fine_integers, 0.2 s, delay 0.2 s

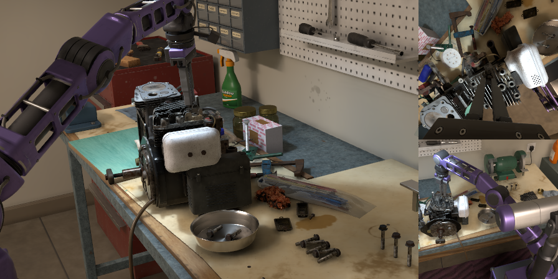R 585 392 257, 9 7 -99, -67 -74 -11, 12. Camera 34 -1009 663, 37 87 -32, 91 -41 -7
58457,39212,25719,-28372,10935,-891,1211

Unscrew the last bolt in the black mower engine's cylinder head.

58469,39212,25833,-30630,-781,-1435,10
